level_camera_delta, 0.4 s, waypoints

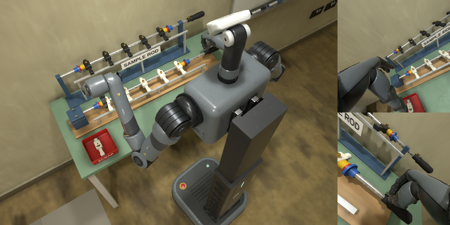R 175 1259 1250, 0 100 1, -57 -1 82, 2, tips 17 38 123, 24 55 124, 6 58 124, -14 43 56. L -357 1018 727, 0 100 0, 63 0 -78, 96, tips 17 13 122, 29 -106 123, 6 -107 125, -18 -107 121. Base. Camera 1390, -4 85 53, 100 4 0

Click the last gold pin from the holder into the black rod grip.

R499504501499500500498t502512497i500494498m500494497r500500500 L500500501 B500500500
